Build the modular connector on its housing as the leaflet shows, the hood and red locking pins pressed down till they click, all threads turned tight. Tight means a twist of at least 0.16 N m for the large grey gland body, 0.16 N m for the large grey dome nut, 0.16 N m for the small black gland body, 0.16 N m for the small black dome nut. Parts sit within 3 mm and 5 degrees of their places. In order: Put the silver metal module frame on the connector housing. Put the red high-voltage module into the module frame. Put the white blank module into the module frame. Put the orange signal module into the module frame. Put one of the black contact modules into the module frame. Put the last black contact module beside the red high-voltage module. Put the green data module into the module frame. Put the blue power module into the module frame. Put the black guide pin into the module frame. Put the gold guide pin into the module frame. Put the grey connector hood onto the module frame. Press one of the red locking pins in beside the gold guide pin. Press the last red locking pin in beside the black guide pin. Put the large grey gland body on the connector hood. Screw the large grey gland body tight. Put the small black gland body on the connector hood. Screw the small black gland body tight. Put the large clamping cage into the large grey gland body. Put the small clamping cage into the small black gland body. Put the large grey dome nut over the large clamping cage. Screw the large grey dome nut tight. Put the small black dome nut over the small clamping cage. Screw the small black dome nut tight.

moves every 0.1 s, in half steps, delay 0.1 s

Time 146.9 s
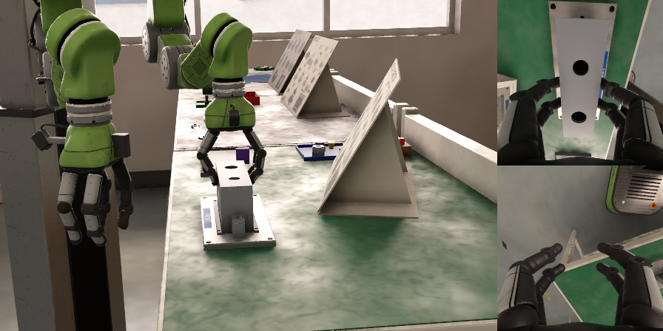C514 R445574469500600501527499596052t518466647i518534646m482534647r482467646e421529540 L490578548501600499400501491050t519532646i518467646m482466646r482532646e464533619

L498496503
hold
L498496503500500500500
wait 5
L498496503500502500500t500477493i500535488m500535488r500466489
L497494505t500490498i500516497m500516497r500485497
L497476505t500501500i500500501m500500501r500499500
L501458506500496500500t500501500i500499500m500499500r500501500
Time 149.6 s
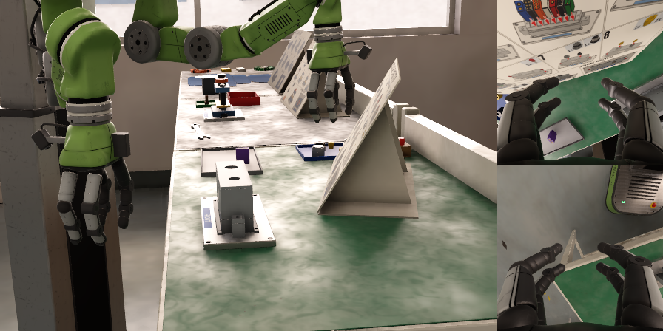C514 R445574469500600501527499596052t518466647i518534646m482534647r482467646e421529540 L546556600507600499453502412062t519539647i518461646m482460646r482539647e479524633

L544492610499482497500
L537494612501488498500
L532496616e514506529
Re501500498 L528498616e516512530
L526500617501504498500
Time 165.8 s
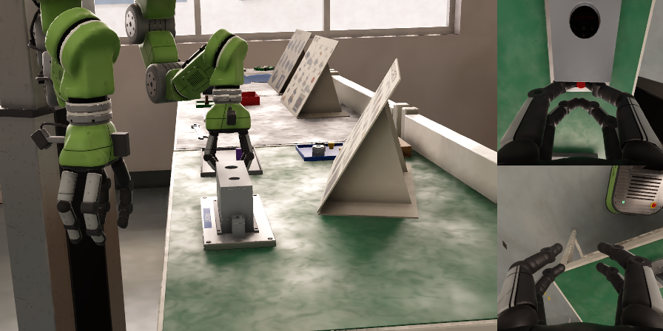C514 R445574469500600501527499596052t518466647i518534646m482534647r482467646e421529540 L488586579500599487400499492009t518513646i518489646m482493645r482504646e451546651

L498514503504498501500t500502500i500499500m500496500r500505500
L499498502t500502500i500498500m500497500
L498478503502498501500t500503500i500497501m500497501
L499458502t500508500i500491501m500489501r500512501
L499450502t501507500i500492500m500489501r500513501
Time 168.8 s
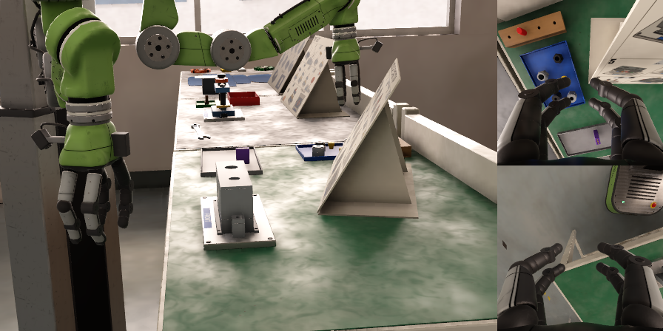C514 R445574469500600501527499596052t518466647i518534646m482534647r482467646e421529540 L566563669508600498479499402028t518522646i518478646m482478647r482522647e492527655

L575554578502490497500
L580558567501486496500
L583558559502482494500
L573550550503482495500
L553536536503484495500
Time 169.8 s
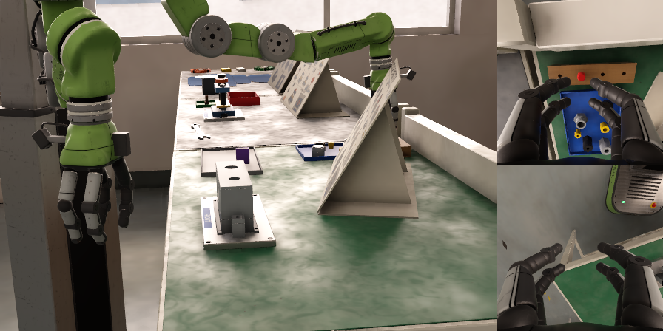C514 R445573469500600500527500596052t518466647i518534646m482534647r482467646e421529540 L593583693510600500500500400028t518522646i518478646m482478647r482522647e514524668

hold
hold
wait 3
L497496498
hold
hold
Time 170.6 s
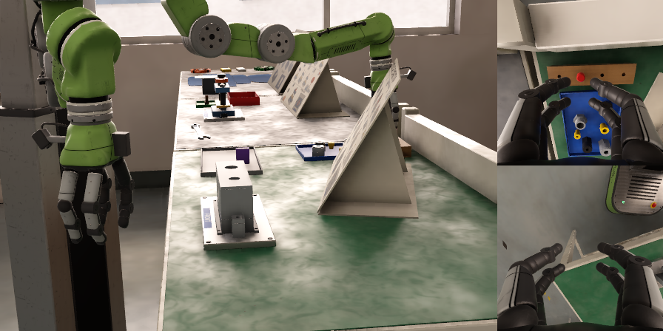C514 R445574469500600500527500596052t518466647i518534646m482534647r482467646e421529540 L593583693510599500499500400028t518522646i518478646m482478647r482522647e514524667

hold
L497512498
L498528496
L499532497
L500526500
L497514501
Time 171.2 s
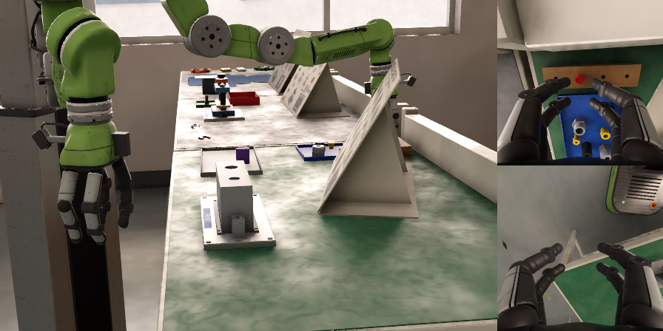C514 R445574469500600500527500596052t518466647i518534646m482534647r482467646e421529540 L593588692510599500499500400028t518522646i518478646m482478647r482522647e514526667

hold
hold
hold
Lt500498500i500502500m500503500r500497500
L498500499t500495500i500505500m500505500r500495500
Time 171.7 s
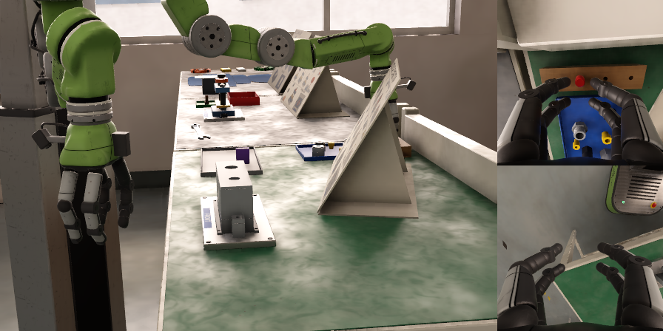C514 R445574469500600500527500596052t518466647i518534646m482534647r482467646e421529540 L593589693510599500499500400027t518522646i518478646m482478647r482522647e514527667

Lm500505500r500495500
Lt500496500i500505500m500505500r500495500
Lt500496500i500505500m500505500r500495500
Lt500496500i500505500m500505500r500495500
Lt500496500i500505500m500505500r500494500
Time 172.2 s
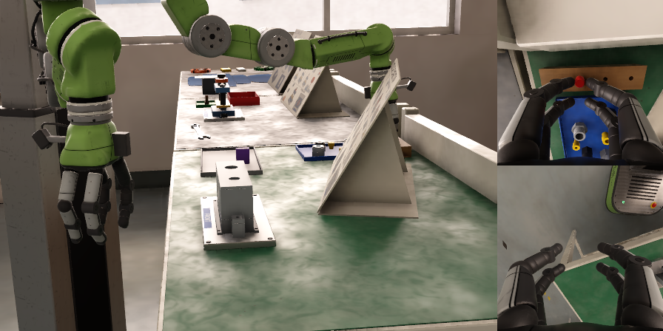C514 R445574469500600500527500596052t518466647i518534646m482534647r482467646e421529540 L593590692510599500499500400013t518514646i518486647m482486647r482514647e514527667

Lt500495500i500502500m500505500r500494500
Lt500501500i500499500m500505500r500494500
Lm500505500r500494500
Lm500506500r500495500
Lt500495499i500507498m500505498r500495498
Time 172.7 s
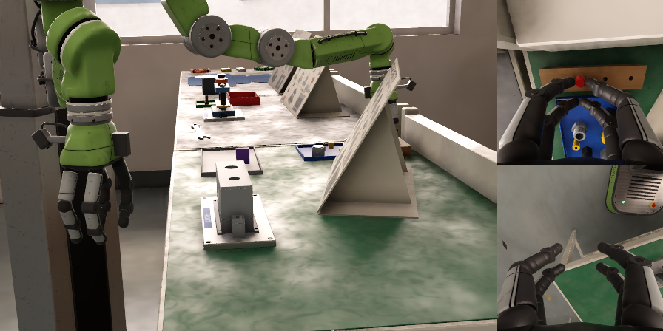C514 R445574469500600500527500596052t518466647i518534646m482534647r482467646e421529540 L593590692510599500499500400014t518515647i518485647m482492647r482506647e514527667

Lt500488496i500516494m500513493r500487493
Lt500483492i500524488m500521487r500478486
L498494499t500483492i500525488m500522487r500477486
L498476499t500483492i500525488m500522487
L497458501
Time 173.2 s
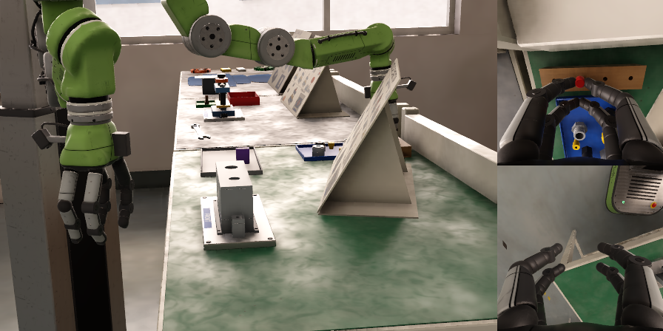C514 R445574469500600500527500596052t518466647i518534646m482534647r482467646e421529540 L593588692510599500499500400008t518512646i518488646m482494646r482504646e514526667

L496442499500508500500
L492430497503520499500
L480412491504536501500
L464398482506550502500e485482490
Re501502498 L446400466508558503500e472488481
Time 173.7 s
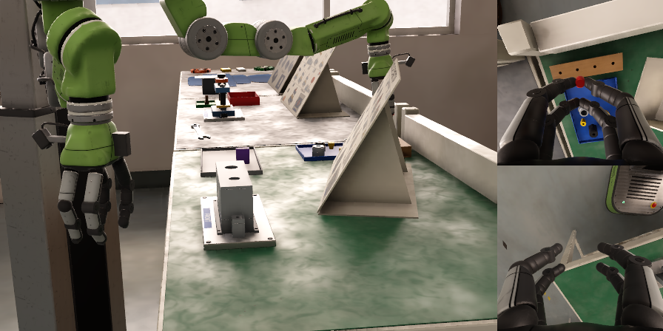C514 R445574469500600500527500596052t518466647i518534646m482534647r482467646e421529540 L589567690511599501475503403008t518512646i518488646m482494646r482504646e511522666

L431418448507560505500
L424442431507560505500
L422462415505562506500
L428480403505562506500
L436494396505564506500
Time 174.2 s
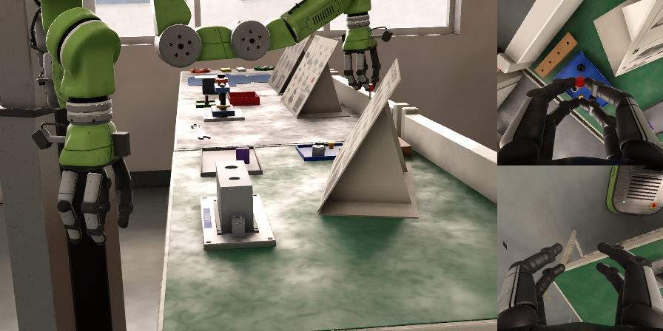C514 R445574469500600500527500596052t518466647i518534646m482534647r482467646e421530540 L571553670510599502427509433008t518512646i518488646m482494646r482504646e495522655

L442504393505564506500
L447510389505566506500
L451514387504568508500
L454516386504568508500
L458518384505570506500
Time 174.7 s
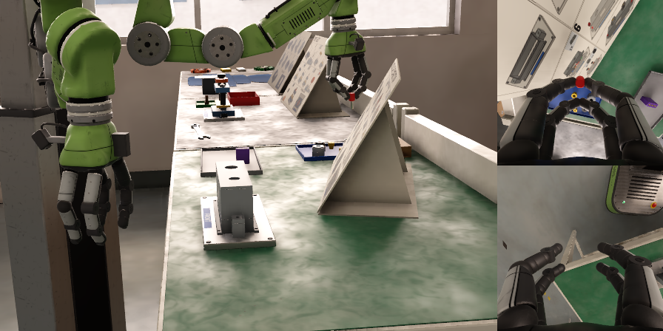C514 R445574469500600500527500596052t518466647i518534646m482534647r482467646e421530540 L557555640508600503401508488008t518512646i518488646m482494646r482504646e483525644

L460518385505570506500
L461518384505572506500
L462516385505572506500
L463514388504572508500
L463512390503572507500
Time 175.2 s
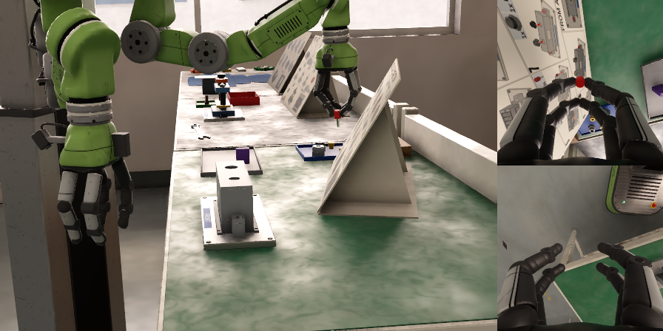C514 R445574469500600500527500596052t518466647i518534646m482534647r482467646e421530540 L548560609505600506415502552008t518512646i518488646m482494646r482504646e479527635

L464510393503574507500
L463508395503574507500
L462506396503572507500
L461506398503572507500
L458504401503572507500
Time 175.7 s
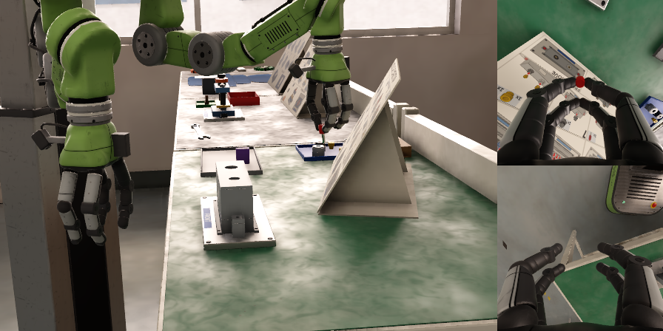C514 R445574469500600500527500596052t518466647i518534646m482534647r482467646e421530540 L539562580503600507468494594008t518512646i518488646m482494646r482504646e481526623

L457502403503572507500
L453498405500572507500
L451496406500572507500
L447496408502572508500
L445496410502572508500
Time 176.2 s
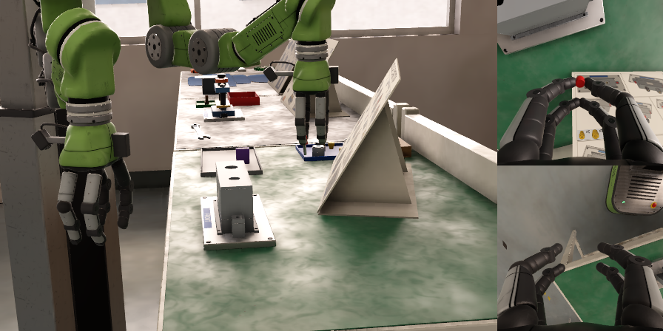C514 R445574469500600500527500596052t518466647i518534646m482534647r482467646e421530540 L526562553502600509535491593008t518512646i518488646m482494646r482504646e482523607

L440494411500572507500
L434492412500572507500
L428492414500572507500
L421496417499570509500
L413506421499568509500
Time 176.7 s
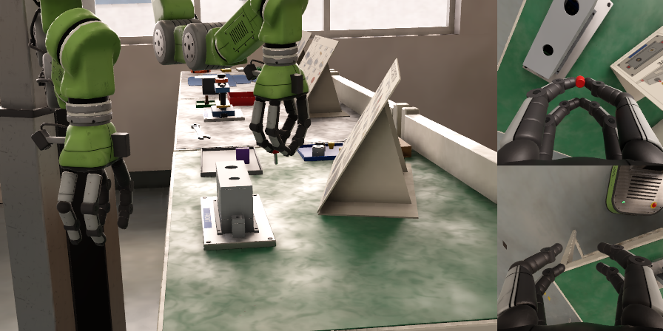C514 R445574469500600501527500596052t518466647i518534646m482534647r482467646e421530540 L508561529500599510586495550008t518512646i518488646m482494646r482504646e478520590

L415516430499562509500
L432534451498550506500
L453550470498538503500
L476550489498522503500
L493540500499510502500
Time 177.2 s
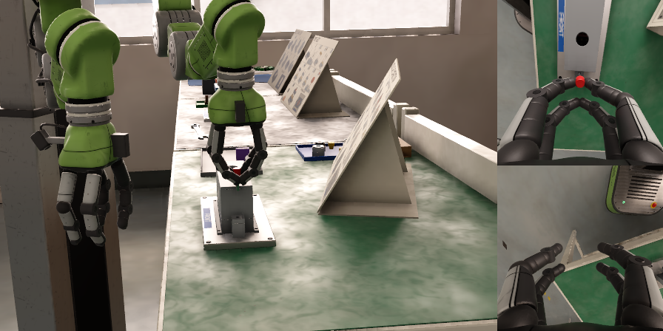C514 R445574469500600501527499596052t518466647i518534646m482534647r482467646e421530540 L493571516499599511599500510008t518512646i518488646m482494646r482504646e472525582

L499526504497504501500
L499514504
L499506504
hold
Le502456504
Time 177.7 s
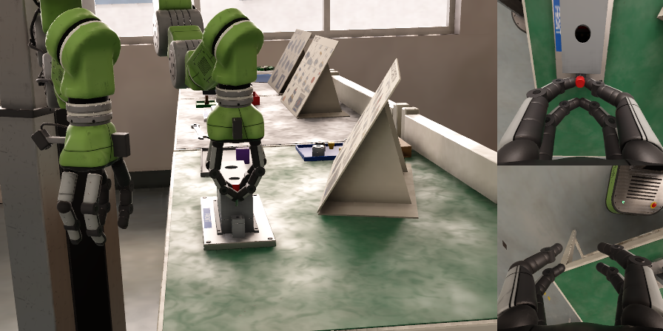C514 R445574469500600501527499596052t518466647i518534646m482534647r482467646e421530540 L493575516499599510600500508008t518512646i518488646m482494646r482504646e472528582

Le501456503
Le501456503
Le499456502
Le499456502
Le499456502
L499498504
hold
L499498504
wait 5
L501502503
L501506503
L499508502
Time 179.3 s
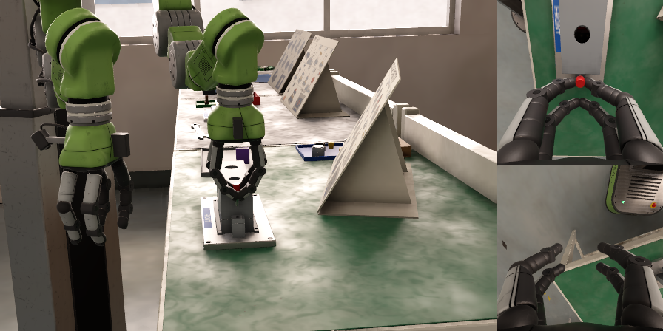C514 R445574469500600501527499596052t518466647i518534646m482534647r482467646e421530540 L493576516499599510600500508008t518512646i518488646m482494646r482504646e472529583

L499508502
L499510502
L499510502
L499510502
L498510503
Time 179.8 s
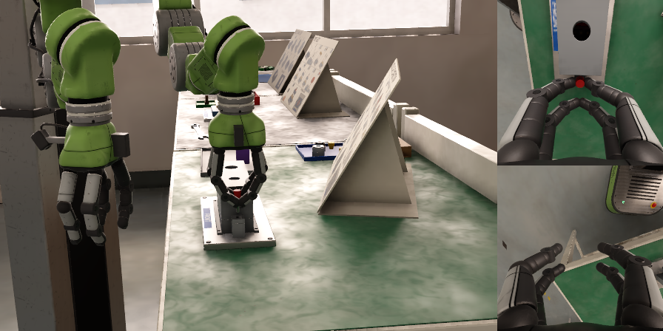C514 R445574469500600501527499596052t518466647i518534646m482534647r482467646e421530540 L493579516499599510600500509008t518512646i518488646m482494646r482504646e472530583

L498508503
L498510503
L501510503
L501510503
L499508502
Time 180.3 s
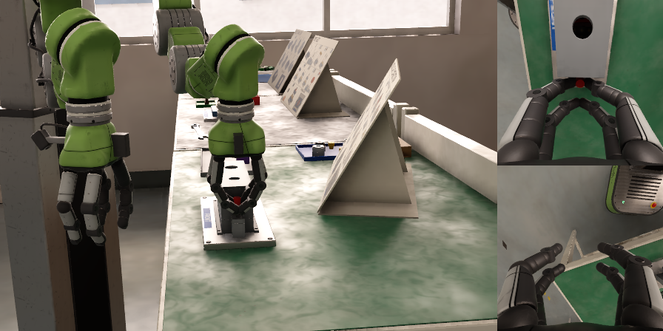C514 R445574469500600501527499596052t518466647i518534646m482534647r482467646e421530540 L493582516499599510600500509008t518512646i518488646m482494646r482504646e472531583

L498510503
hold
L499498502
L499494502
hold
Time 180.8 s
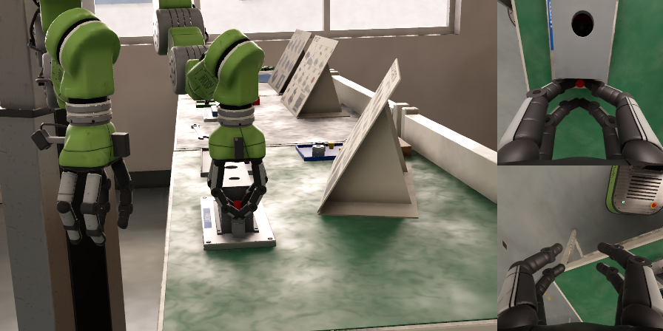C514 R445574469500600501527499596052t518466647i518534646m482534647r482467646e421530540 L493583516499599511600500508008t518512646i518488646m482494646r482504646e472531583

hold
hold
hold
L499502504
L499510504
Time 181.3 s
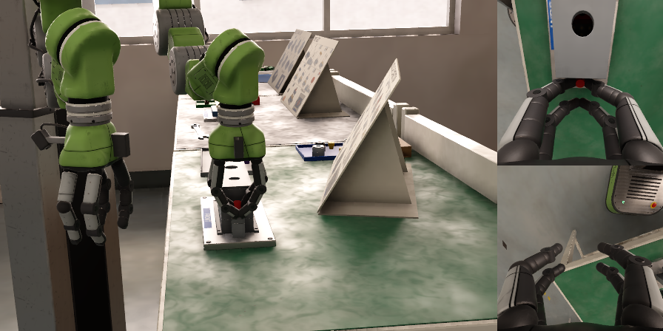C514 R445574469500600501527499596052t518466647i518534646m482534647r482467646e421530540 L493583516499599510600500508008t518512646i518488646m482494646r482504646e472531583

L499516504
L499520504
L499522504
L498526506
hold
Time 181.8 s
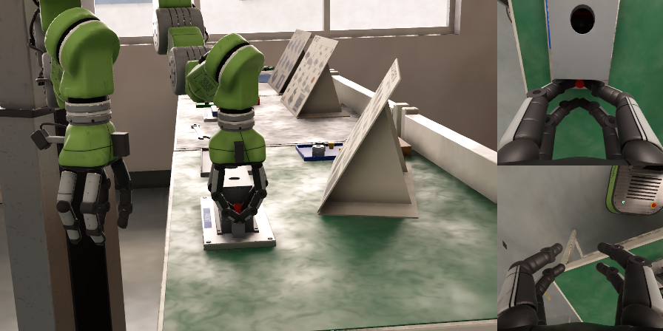C514 R444574469500600501527499596052t518466647i518534646m482534647r482467646e421530540 L493586516499599510600500508008t519511646i518488646m482494646r482504646e472532583

hold
hold
L499500502
hold
hold
hold
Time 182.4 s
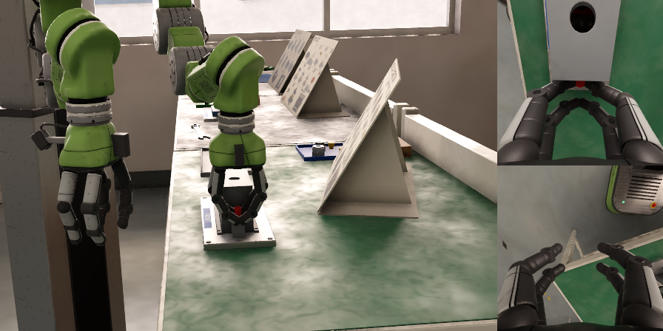C514 R445574469500600501527499596052t518466647i518534646m482534647r482467646e421530540 L493586516499599511600500509008t519511646i518488646m482494646r482504646e472532583

L499498502
hold
Lm500521487
Lm500520487r500479487
Li500524488m500520488r500480487
Lm500520488
Lm500519488r500481488
Lr500482488
Lm500518489
L499502502t500489496i500515494m500509494r500491494
L499510504500504500500t500498499i500503499m500497500r500502500
L499516504t500501500i500499500m500494501r500506501
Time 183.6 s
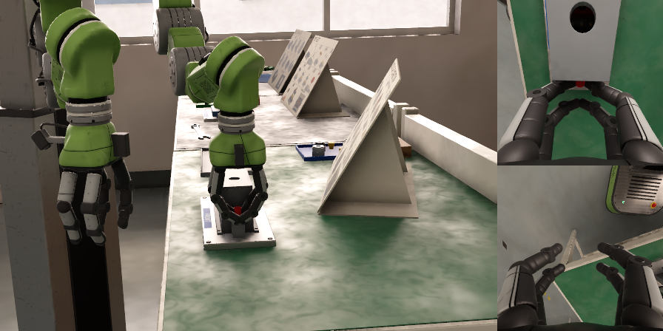C514 R445574469500600501527499596052t518466647i518534646m482534647r482467646e421530540 L493586516499599510600500508008t519512646i518487646m482494644r482505644e472532583

L499514504500500500500t500502500i500499500m500494501r500506501
L499502504500496500500t500502500i500499501
L499484504t500502500i500497501m500497500r500503500
L499464504t500508500i500492500m500492501r500510501
L498450503t500513500i500488499m500486501r500516501
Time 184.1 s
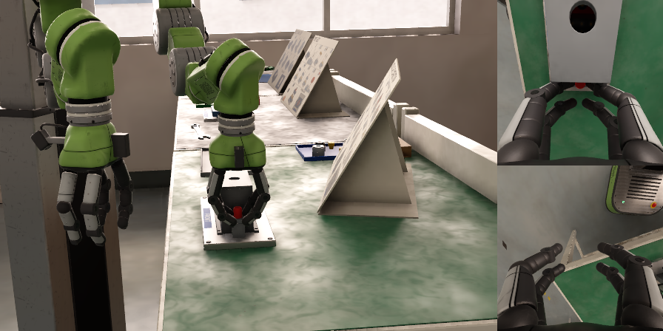C514 R445574469500600501527499596052t518466647i518534646m482534647r482467646e421530540 L493585516499599511600500508015t519515646i518484647m482487645r482512645e472531583

L498448506t500509500i500491500m500488501r500513501
L504446512m500492501r500508501
L516448530500498500500
L530460559498496499500
L543474585497494501500
